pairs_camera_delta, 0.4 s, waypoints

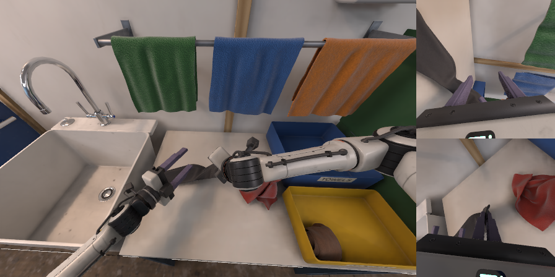R 44 105 541, -13 14 98, 70 71 -1, 7. L -86 83 547, 52 -53 67, -17 -84 -52, 76. Base. Head 0 45. Camera 1358, 0 -71 -71

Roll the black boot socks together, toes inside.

R: position x=-12 y=-18 z=-1 rotation rx=+2.3 ry=-3.0 rz=+1.7 grip=+1 | L: position x=+9 y=+5 z=-16 rotation rx=-10.3 ry=+19.7 rz=-19.1 | base forward=+0 left=+0 turn_left=+0.0 | head pan=+0.1 tilt=+0.0
